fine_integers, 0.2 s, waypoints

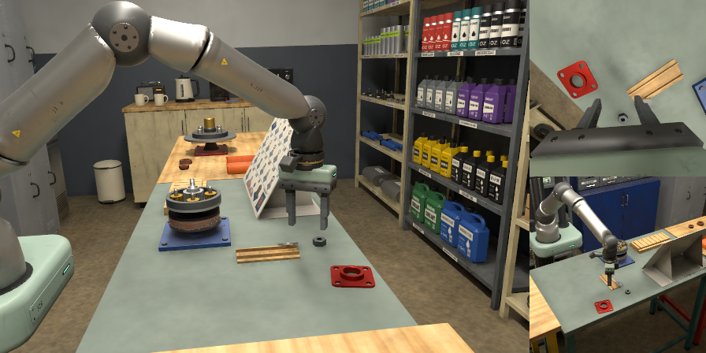R 648 99 916, 0 0 -100, -85 52 0, 60. Base. Camera 474 -727 1247, 10 96 -26, 99 -11 -3
64779,9909,91625,-15348,27398,27,5950,0,0,0

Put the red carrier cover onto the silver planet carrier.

68277,6329,89923,-14968,27571,-19,5950,-2,-70,0
